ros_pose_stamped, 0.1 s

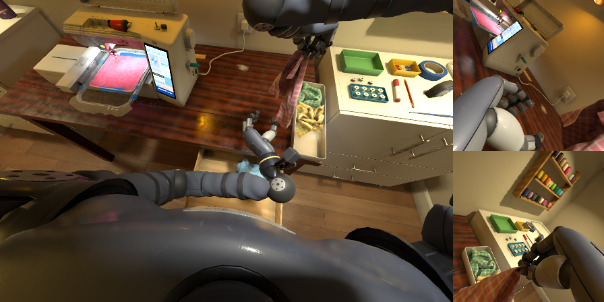R 545 -111 547, 26 -29 -92, 61 -69 39, 0, tips 15 49 123, 23 56 127, 4 45 124, -12 47 121, -27 49 109. L 427 -51 401, 96 -25 -15, -25 -97 0, 39, tips 15 -19 124, 21 -74 125, 4 -74 125, -12 -74 122, -27 -77 109. Base. Camera 110 11 802, 41 8 -91, 19 -98 0
right_pose: {position: {x: 0.5446, y: -0.1106, z: 0.5472}, orientation: {x: 0.917, y: 0.346, z: 0.071, w: 0.187}}
right_gripper: {position: 0.0000}
right_thumb: {thumb_x: 0.0147, thumb_y: 0.0486, thumb_z: 0.1234}
right_index: {index_x: 0.0229, index_y: 0.0561, index_z: 0.1270}
right_middle: {middle_x: 0.0040, middle_y: 0.0449, middle_z: 0.1237}
right_ring: {ring_x: -0.0123, ring_y: 0.0470, ring_z: 0.1214}
right_little: {little_x: -0.0275, little_y: 0.0492, little_z: 0.1089}
left_pose: {position: {x: 0.4267, y: -0.0506, z: 0.4011}, orientation: {x: 0.753, y: -0.095, z: 0.646, w: 0.082}}
left_gripper: {position: 0.0395}
left_thumb: {thumb_x: 0.0152, thumb_y: -0.0195, thumb_z: 0.1241}
left_index: {index_x: 0.0210, index_y: -0.0738, index_z: 0.1253}
left_middle: {middle_x: 0.0040, middle_y: -0.0741, middle_z: 0.1252}
left_ring: {ring_x: -0.0121, ring_y: -0.0743, ring_z: 0.1215}
left_little: {little_x: -0.0274, little_y: -0.0770, little_z: 0.1093}
base: {forward: 0.0000, left: 0.0000, turn_left: 0.000}

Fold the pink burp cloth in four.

right_pose: {position: {x: 0.5443, y: -0.1107, z: 0.5474}, orientation: {x: 0.917, y: 0.345, z: 0.071, w: 0.187}}
right_thumb: {thumb_x: 0.0202, thumb_y: 0.0824, thumb_z: 0.1031}
right_index: {index_x: 0.0187, index_y: 0.0311, index_z: 0.1152}
right_middle: {middle_x: 0.0048, middle_y: 0.0373, middle_z: 0.1198}
right_ring: {ring_x: -0.0120, ring_y: 0.0468, ring_z: 0.1212}
left_pose: {position: {x: 0.4304, y: -0.0550, z: 0.4049}, orientation: {x: 0.751, y: -0.093, z: 0.649, w: 0.079}}
left_gripper: {position: 0.0282}
left_thumb: {thumb_x: 0.0157, thumb_y: -0.0260, thumb_z: 0.1230}
left_index: {index_x: 0.0210, index_y: -0.0707, index_z: 0.1248}
left_middle: {middle_x: 0.0040, middle_y: -0.0725, middle_z: 0.1247}
left_ring: {ring_x: -0.0121, ring_y: -0.0733, ring_z: 0.1215}
left_little: {little_x: -0.0274, little_y: -0.0751, little_z: 0.1093}
base: {forward: 0.0002, left: 0.0000, turn_left: 0.000}
